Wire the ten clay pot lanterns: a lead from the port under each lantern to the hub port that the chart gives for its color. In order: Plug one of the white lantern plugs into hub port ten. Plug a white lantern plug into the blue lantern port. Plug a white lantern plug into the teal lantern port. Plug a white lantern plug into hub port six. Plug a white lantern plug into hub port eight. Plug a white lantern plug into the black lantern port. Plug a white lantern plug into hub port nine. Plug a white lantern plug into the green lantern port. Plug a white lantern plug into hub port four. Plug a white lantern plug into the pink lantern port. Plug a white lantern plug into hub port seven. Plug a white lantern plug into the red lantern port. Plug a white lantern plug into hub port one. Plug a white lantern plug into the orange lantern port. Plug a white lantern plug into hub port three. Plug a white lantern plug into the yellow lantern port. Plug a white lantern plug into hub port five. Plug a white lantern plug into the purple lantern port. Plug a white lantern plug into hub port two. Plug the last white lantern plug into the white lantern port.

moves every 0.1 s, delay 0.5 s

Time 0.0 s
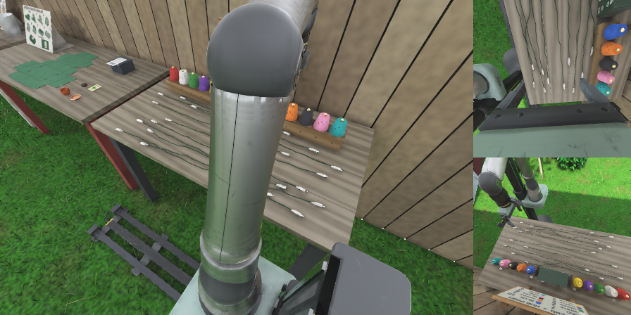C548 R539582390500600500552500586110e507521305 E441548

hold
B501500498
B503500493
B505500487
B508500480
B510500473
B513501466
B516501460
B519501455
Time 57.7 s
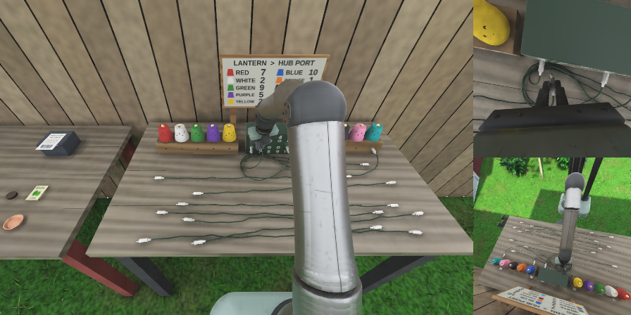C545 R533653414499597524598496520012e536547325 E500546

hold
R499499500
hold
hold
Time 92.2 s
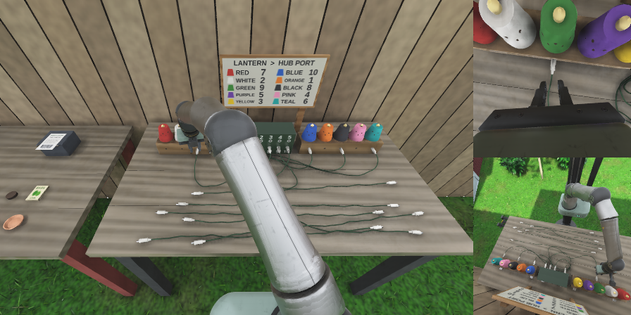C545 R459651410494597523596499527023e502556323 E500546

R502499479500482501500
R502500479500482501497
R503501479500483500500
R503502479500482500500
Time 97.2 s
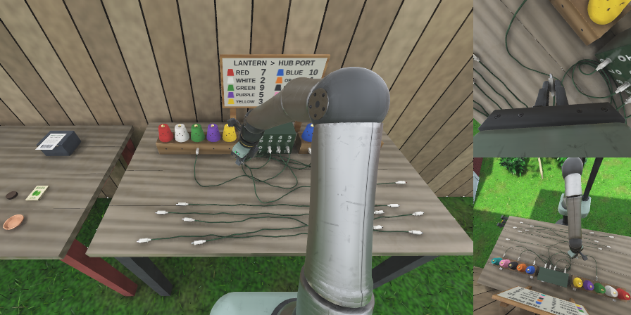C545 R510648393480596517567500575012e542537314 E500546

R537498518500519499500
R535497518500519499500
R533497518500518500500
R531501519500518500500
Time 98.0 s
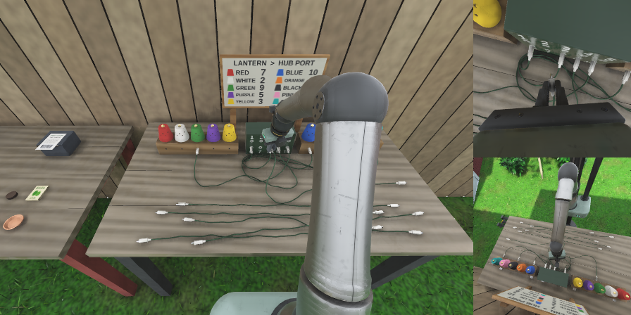C545 R543647409494597525597500525012e545541319 E500546

R501503502
hold
hold
hold
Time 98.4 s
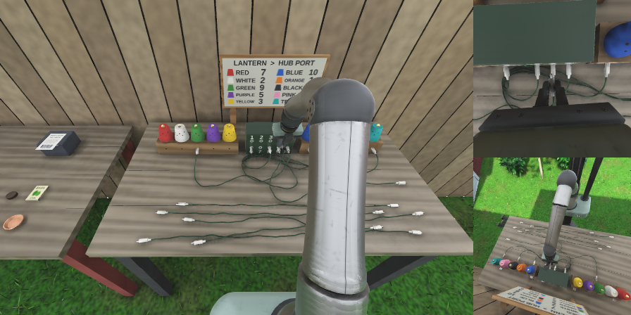C545 R552651416500596526600500502012e544547325 E500546

R499500503499500500500
R499500506498500500500
R499500507
R500500507
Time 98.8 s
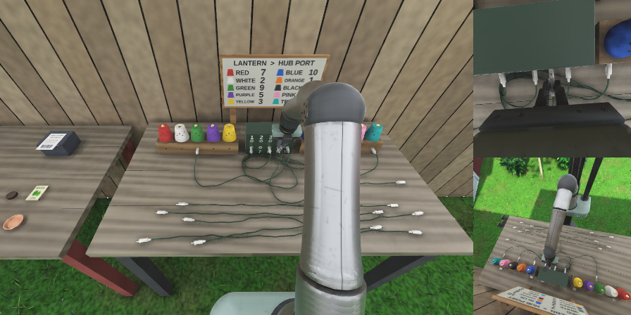C545 R552652418500596526600500500012e544548326 E500546

R500500507
R499500509
R499500510
R499500511501500500500
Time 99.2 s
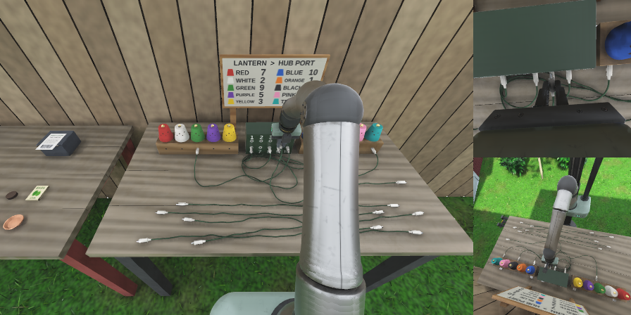C545 R552652420500597525600500500012e544550327 E500546

R499501511
hold
R499500505
R499500501
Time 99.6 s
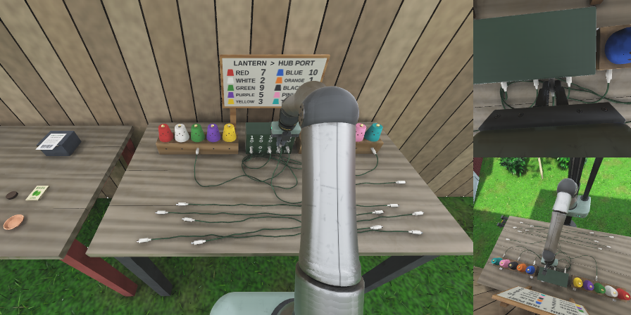C545 R552652422500597523600500500012e544552330 E500546

R499500500
R499500499
R499500498
hold
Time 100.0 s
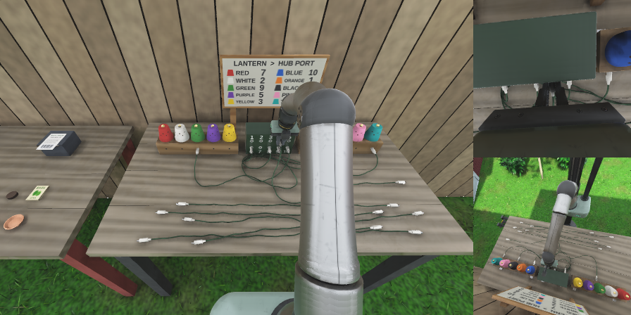C545 R552652423500597523600500500012e543552330 E500546

hold
R500500498499500500510
hold
hold
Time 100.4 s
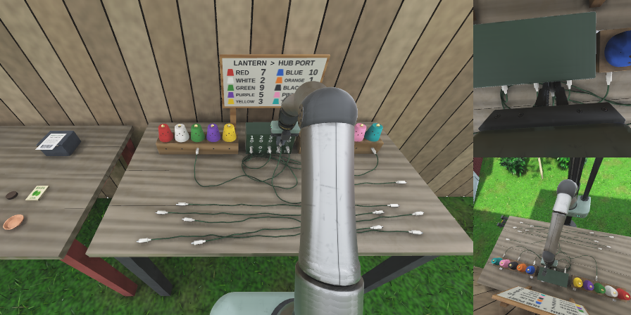C545 R552652422500597525600500499012e543551329 E500546

hold
R500495497
R501485493
R511478488501504500500
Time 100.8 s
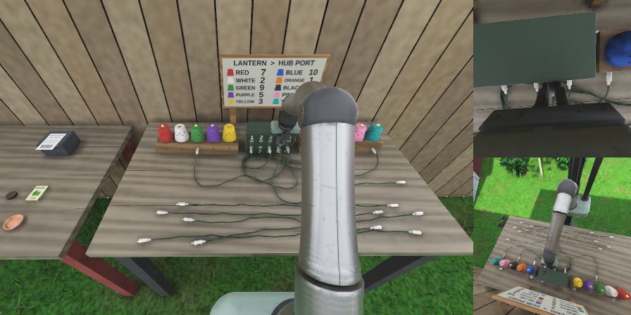C545 R552652422500597524600500499022e543551329 E500546

R529480485502510500500
R543486484502514500500
R550491484501516500500
R551496485501516500500
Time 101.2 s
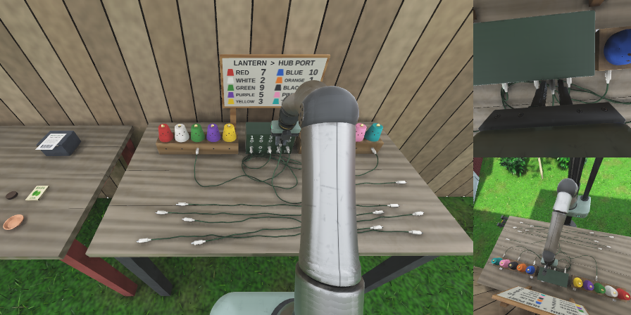C545 R552649420500597524600500500022e543549327 E500546

R553500485502517499500
R553502485502517499500
R552502485502517499500
R553503485502517499500
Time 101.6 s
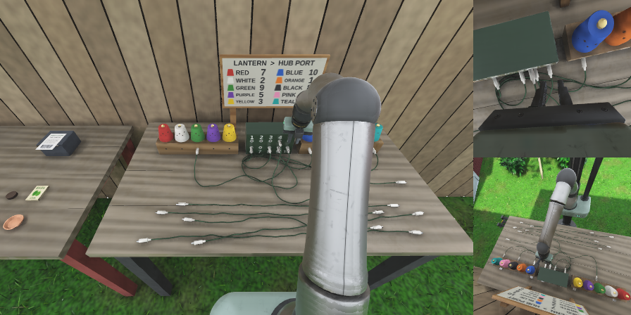C545 R569643413505596526598500480022e547543321 E500546

R552504485502517499500
R552505485502517499500
R552505485501517498500
R552505485501517498500
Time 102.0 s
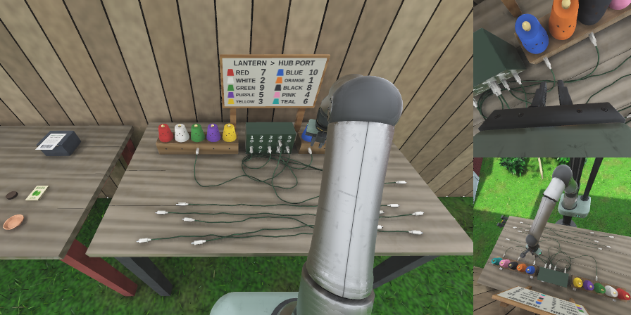C545 R595643406514595527588500453022e553542319 E500546

R552505485502517498500
R553505485502517498500
R552506484501517498500
R552507485501517498500
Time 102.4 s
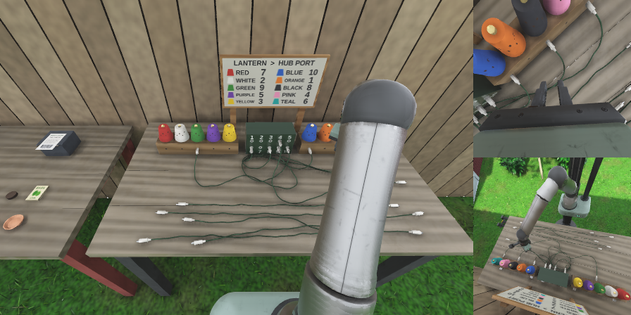C545 R615645400522594525575500434022e559545320 E500546

R552508485501517498500
R552510485501518498500
R550512485501518498500
R548516486501518497500
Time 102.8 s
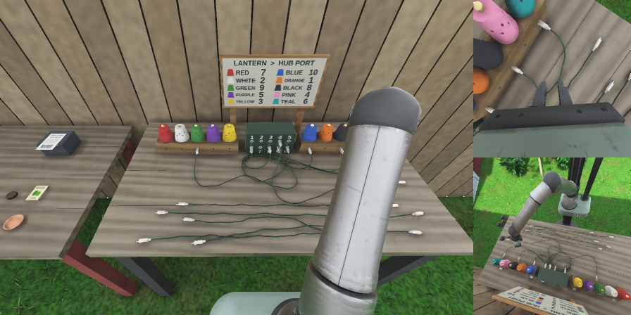C545 R641648392531593519553500415022e566550323 E500546

R545519487501518497500
R534521490501516498500
R520522494500513498500
R508517498500509498500
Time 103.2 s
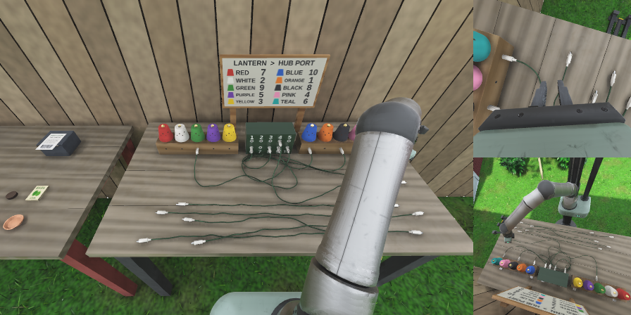C545 R661652386536592512531500405022e575560327 E500546

R502508500
hold
hold
hold
